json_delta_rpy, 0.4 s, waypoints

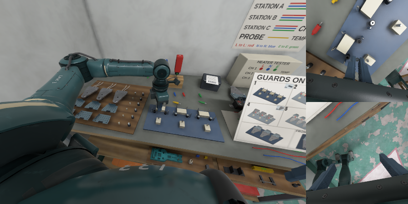R 346 -319 109, 0 0 -100, 0 -100 0, 110. L 436 193 71, 0 0 -100, -75 -66 0, 9. Base. Head 29 43. Camera 101 41 452, 64 36 -68, 49 -87 0

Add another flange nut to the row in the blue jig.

{"right": {"position": {"x": 0.1, "y": -0.3, "z": 0.2}, "rotation": {"roll": 0.1, "pitch": 0.0, "yaw": 0.0}}, "left": {"position": {"x": 26.9, "y": -26.1, "z": -15.7}, "rotation": {"roll": -0.2, "pitch": -0.3, "yaw": 0.2}, "grip": 0.07}}
